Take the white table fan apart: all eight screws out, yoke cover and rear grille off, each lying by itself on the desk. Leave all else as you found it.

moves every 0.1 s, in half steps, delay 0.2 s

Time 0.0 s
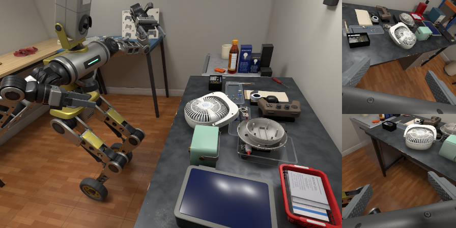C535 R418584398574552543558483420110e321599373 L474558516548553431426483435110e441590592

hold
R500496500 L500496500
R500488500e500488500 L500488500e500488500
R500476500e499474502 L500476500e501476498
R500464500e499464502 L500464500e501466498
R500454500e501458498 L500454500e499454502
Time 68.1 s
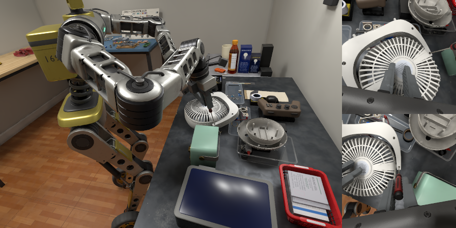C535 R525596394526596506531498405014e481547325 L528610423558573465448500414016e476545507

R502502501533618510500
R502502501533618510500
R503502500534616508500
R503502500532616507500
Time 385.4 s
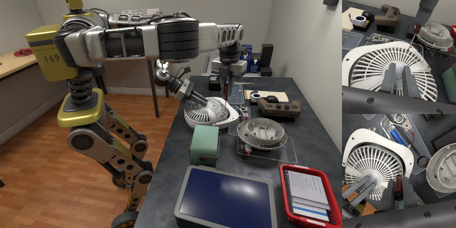C535 R545593409501600500585499447014e501526352 L528609420583551477473500404015e479541492

R498512499498388503500e500500503
R500512497498388503500
R500512497498388503500
R500512497499388502500
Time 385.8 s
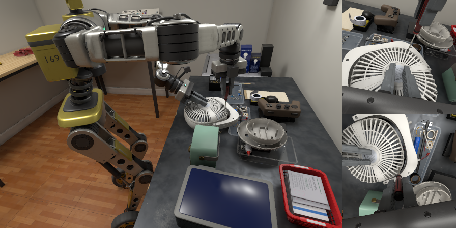C535 R545593409501600500596499526014e501527352 L528609420583551476473500404015e479541492

R498512499499386502500
R500512500498386503500
R500512500498388503500 L498518503
R498510499499388502500e500500500
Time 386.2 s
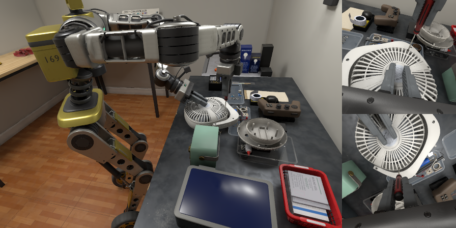C535 R545593409501600501546499589014e501528352 L528609420583551477473500404015e479541493

R498508499499386502500
R500506500499402502500
R502502501498484503500
R504500501500570503500
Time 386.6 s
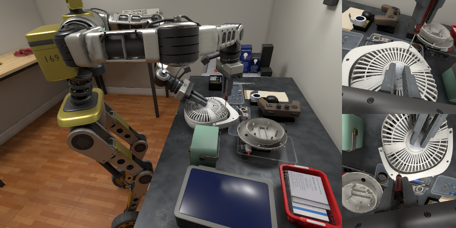C535 R545593409501600500467500594014e501528352 L528609420583551477473500404015e479541493

R504498501500612503500
R503498500500620500500
R502500501500620500500e498492499
R501502498500620500500
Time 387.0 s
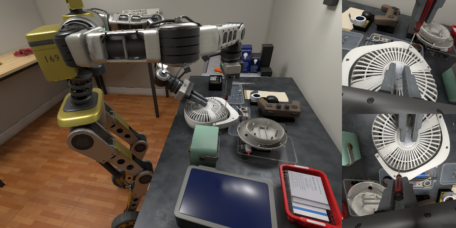C535 R545593409500600500516500599014e501528353 L528609420583551477473500404015e479541493

R501502498500620500500
R500502500500622500500
R500502500500622500500e498492499
R503500500500620500500
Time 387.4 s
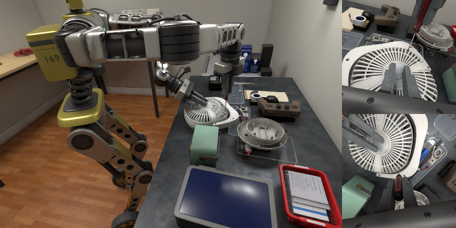C535 R545593409500600500587500550014e501527353 L528609420583551477473500404015e479541493

R502500501500620500500
R500502500500622500500
R500502500500622500500
R503502500500622500500e499488502
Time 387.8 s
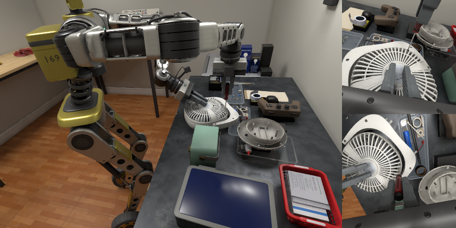C535 R545593409500600500593500464014e501526353 L528609420583551477473500404015e479541493

R503502500500620500500
R502500501500620500500
R502502501500622500500
R502502501500622500500
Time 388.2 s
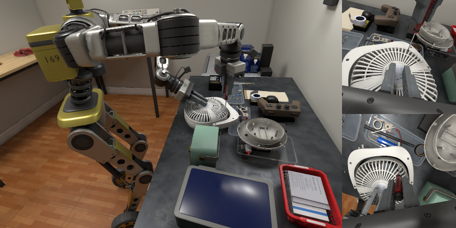C535 R545593409500600500530500405014e501525354 L528609420583551477473500404015e479541493

R502502501500622500500
R502500501500620500500
R503500500500620500500e499488502
R503502500500622500500
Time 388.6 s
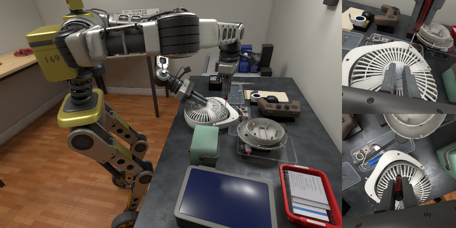C535 R545593410500600500444500417014e501524354 L528609420583551477473500404015e479541493

R503504500502622501500
R501506498500612500500
R500508497500572500500
R497512498
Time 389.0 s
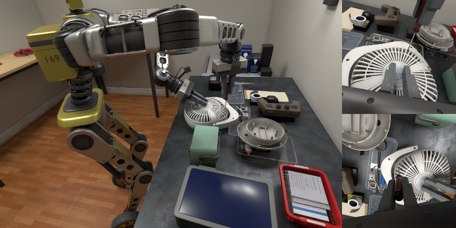C535 R545593410500600500400500492014e501523354 L528609420583551477473500404015e479541493

hold
hold
hold
R498510499499450502500
